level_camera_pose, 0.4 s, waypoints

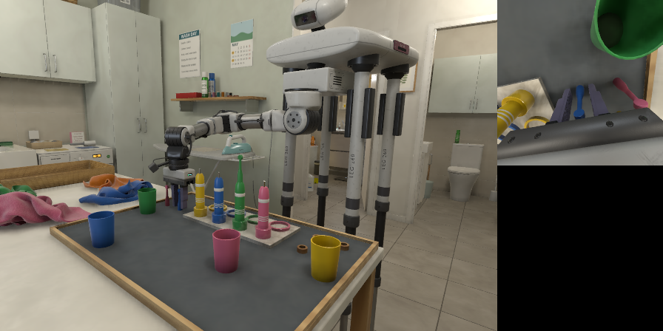R -226 299 931, 1 100 -1, -78 1 63, 32. Base. Camera 333, 0 17 98, 100 -2 0
R444575483501600499422501563032 B500500500

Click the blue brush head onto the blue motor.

R444575483501600500421501562000 B499500500
